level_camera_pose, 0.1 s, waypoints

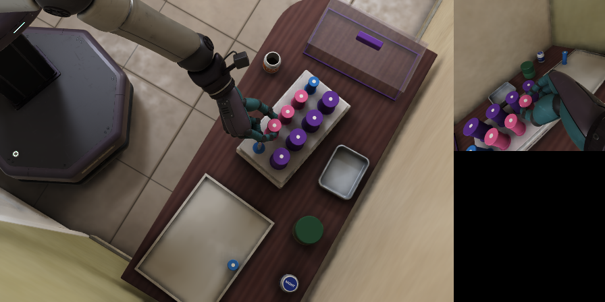R 101 1327 290, 76 64 -4, -6 1 -100, 12, tips 15 28 124, 15 66 125, 7 45 63, -10 42 56, -22 41 51. Base. Camera 1463, 0 98 17, 100 0 0
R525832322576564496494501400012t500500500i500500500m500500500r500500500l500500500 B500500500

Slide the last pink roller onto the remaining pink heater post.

R525838322577564496494500400000t500501499i500499499m500499501l501499501
